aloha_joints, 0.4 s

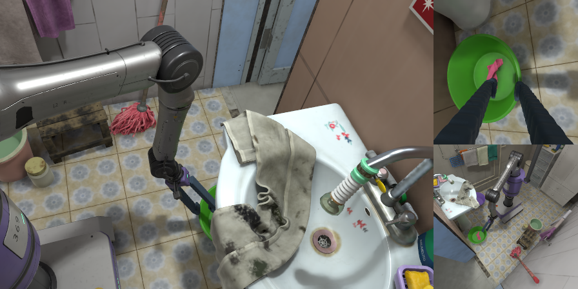R joints -23 98 92 27 -33 -77, 678 159 172, 39 -11 -91, -87 26 -41, 46. Torso joints 85. Camera 404 -392 1580, 25 50 -83, 95 -30 10
[-0.395, 1.709, 1.612, 0.478, -0.574, -1.340, 0.24, 0.085]

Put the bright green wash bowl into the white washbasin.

[-0.414, 1.707, 1.639, 0.468, -0.554, -1.313, 0.24, 0.085]
